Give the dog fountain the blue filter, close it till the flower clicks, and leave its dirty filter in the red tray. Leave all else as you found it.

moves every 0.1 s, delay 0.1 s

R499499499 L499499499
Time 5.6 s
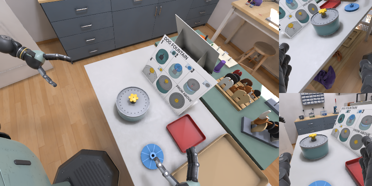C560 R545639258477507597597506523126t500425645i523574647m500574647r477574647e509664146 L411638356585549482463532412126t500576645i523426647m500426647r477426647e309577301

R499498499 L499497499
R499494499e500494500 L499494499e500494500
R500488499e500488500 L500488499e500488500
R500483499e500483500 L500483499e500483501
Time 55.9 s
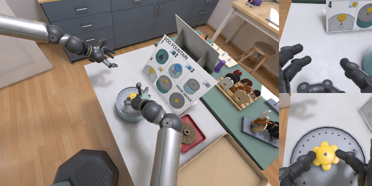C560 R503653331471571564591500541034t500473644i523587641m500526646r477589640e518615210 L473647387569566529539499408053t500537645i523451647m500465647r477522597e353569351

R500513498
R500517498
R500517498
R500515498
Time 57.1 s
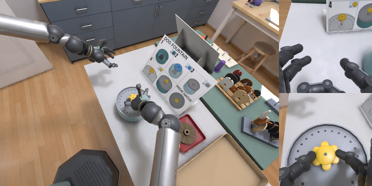C560 R503655331472571564591500541034t500474644i523587641m500526646r477589640e518615209 L474647388569566529539499408053t500537645i523451647m500465647r477522597e353569351

Rt500524491m500462482
R500495499t500508498m500486496
R500496499t500499500m500500501
R500497498m500501500
hold
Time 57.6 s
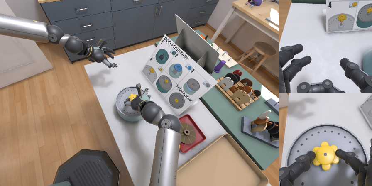C560 R503654331472571565591500541038t500471644i523587641m500527647r477589640e518615210 L473647387569566529539500408053t500537645i523451647m500465647r477522597e353569351

R500502497t500500499m500501500
R500494498t500497500m500503500
R501483497t500492501i500505496m500508500r500505497
R502474492t500489501i500508494m500511500r500507495
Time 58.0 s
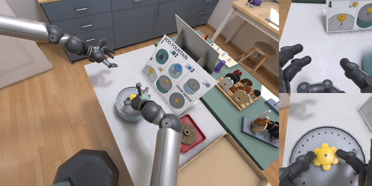C560 R503652331471571565591500541040t500471644i523587641m500528647r477589640e518614210 L473647388569566529539499408053t500537645i523451647m500465647r477522597e353569351

R504472486t500487501i500512491m500512500r500509493
R507476476t500487501i500511492m500512500
R510482469t500487500i500508494m500511500r500507494
R512486466t500487500i500504496m500511500r500507494e514493474
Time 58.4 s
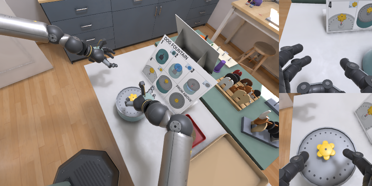C560 R506641323472571565592499540067t500457645i523599632m500542647r477596635e522612207 L473647388569566529539499408053t500537645i523451647m500465647r477522597e353569351

R512487467t500487500i500502498m500512500r500507494e519487471
R509490473t500487500i500502498m500512500r500504496e515489477
R506493481t500486500i500503498m500512500r500502498
R503496490t500487500i500504496m500511500
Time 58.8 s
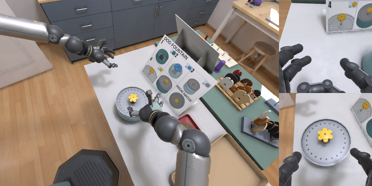C560 R512637311472571565592499540096t500443645i523600632m500556647r477602630e529609195 L474647387569566529539500408053t500537645i523451647m500465647r477522597e353569351

Ri500502498m500511499
Rt500490500m500511499
Rt500494501m500509500
R499499499t500493500m500505500
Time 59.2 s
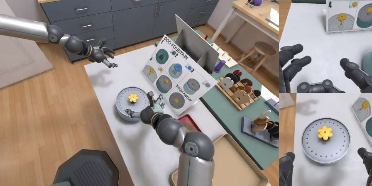C560 R512636310472571565591500540123t500430646i523603629m500571646r477602629e529608193 L473647388569566529539499408053t500537645i523451647m500465647r477522597e353569351

Rt500496499
hold
hold
hold
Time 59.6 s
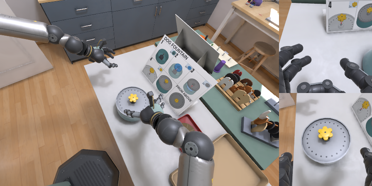C560 R512636310472571565591500541126t500426645i523603629m500574647r477602629e529608193 L473647387569566529539499408053t500537645i523451647m500465647r477522597e353569351

hold
hold
hold
hold
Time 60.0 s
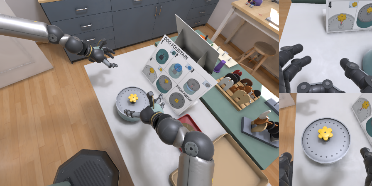C560 R512636310472571565591500541126t500425645i523603629m500574647r477602629e529608193 L473647387569566529539499408053t500537645i523451647m500465647r477522597e353569351

hold
hold
hold
hold
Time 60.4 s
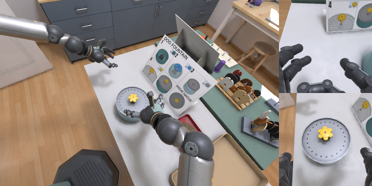C560 R512636310472571565591500541126t500425645i523603629m500574647r477602629e529608193 L473647387569566529539499408053t500537645i523451647m500465647r477522597e353569351

done
